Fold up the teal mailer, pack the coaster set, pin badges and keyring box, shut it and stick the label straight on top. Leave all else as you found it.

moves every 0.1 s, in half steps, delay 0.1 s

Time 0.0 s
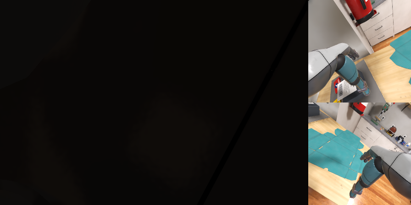C538 R518572297500600500547500588119t521486652i530630654m506630655e487434198 L455570426501600500453500412119t522514652i530370654m506370654e336561400

hold
R500496500 L500494500e506504494
R500484500e500492491 L500482500e514510483
R500468500e500482484 L500466500e521504475
R500454500e497468485 L500452500e522492473
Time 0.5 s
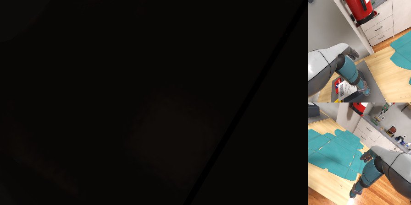C538 R518570297500600500547500589119t521486652i530630654m506630655e487433198 L455568426501600499453500412119t522514652i530370654m506370654e337562399

R500442500501500498500e491454491 L501440498503500499500e524482472
R500444500e492452493 L500444500e521476475
R500452500e498460492 L500452500e514472478
R502458501502500501500e503466490 L499456502e511468481
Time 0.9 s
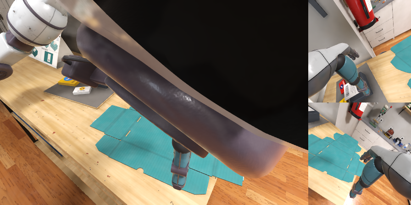C538 R518558297501600500546499589119t521486652i530630654m506630655e486425195 L455556426502600500453501412119t522514652i530370654m506370654e342559393

R502456501e503464490 L503454499e511466481
R500454500e504464489 L503454499e512464479
R500454500e505466487 L500454500e510464478
R500458500e508470486 L498458499e506466476
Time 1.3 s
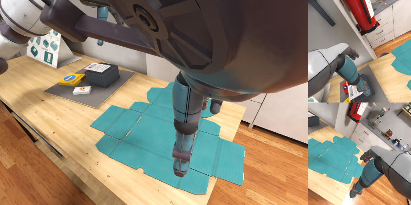C538 R518549297501600501546499589119t521486652i530630654m506630655e486417193 L456546427501600500453501412119t522514652i530370654m506370654e344552389

R500458500e508472486 L498460499e508468473
R498464499e511478483 L500466500e510470469
R498474499e521492479 L501480498e509474464
R500490500497500501500e523508479 L501498498499500502500e509490464
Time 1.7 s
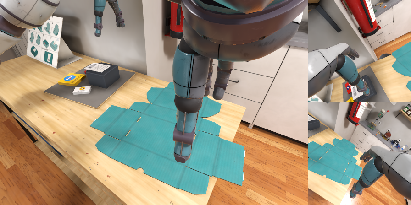C538 R517541297500600501546499589119t521486652i530630654m506630655e488411190 L455538427501600500453501412119t522514652i530370654m506370654e346545384

R501502498 L500510500e507506474
hold
L500498500500500500500
hold
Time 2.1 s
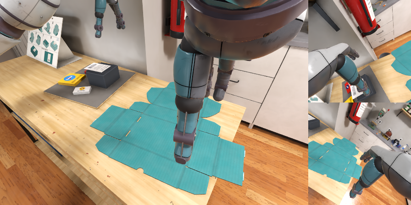C538 R518541297500600500546500589119t521486652i530630654m506630655e492413187 L456540426500600500453500412119t522514652i530370654m506370654e347545378

L498496499
B500499500
B500496500
B500493500
